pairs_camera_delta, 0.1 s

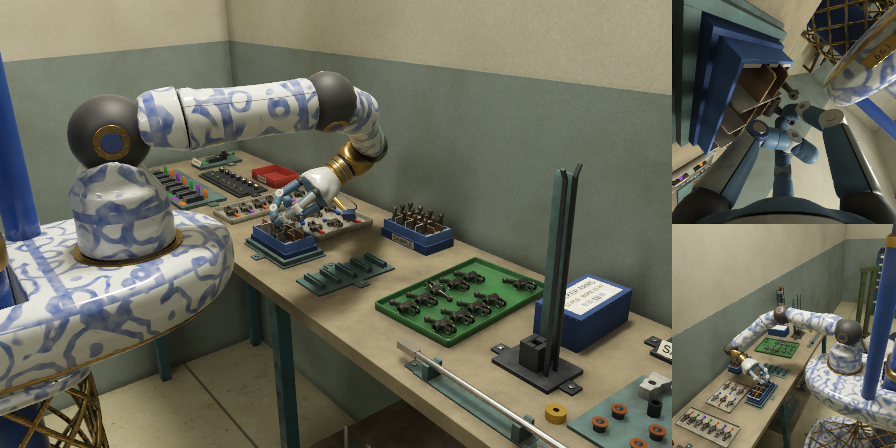R -117 -7 1287, -76 63 -17, -42 -66 -62, 14, tips 0 27 101, 7 2 143, -10 3 144. Base. Camera 539, -4 -93 -37

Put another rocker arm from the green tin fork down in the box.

position x=+0 y=+5 z=+5 rotation rx=-4.3 ry=+1.1 rz=-2.5 grip=-14 thumb thumb_x=+0 thumb_y=+0 thumb_z=+1 index index_x=-4 index_y=+0 index_z=-2 middle middle_x=+4 middle_y=+0 middle_z=-2 | base forward=+0 left=+0 turn_left=+0.0
